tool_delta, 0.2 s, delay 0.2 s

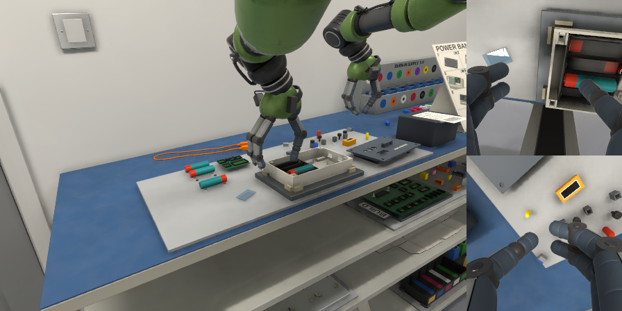R 367 203 842, 0 100 0, -100 0 -2, 12, tips 0 -15 145, 12 14 146, -12 14 146. L 78 229 567, -9 99 -5, 89 11 45, 74, tips 0 46 146, 12 -44 146, -12 -45 147. Base. Camera 308, -3 36 93, 100 7 0

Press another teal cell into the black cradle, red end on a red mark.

R500500500500500500501t500499500i500500500m500500500 L565418513492500498501t500500499i500500500m500500500 B500500500
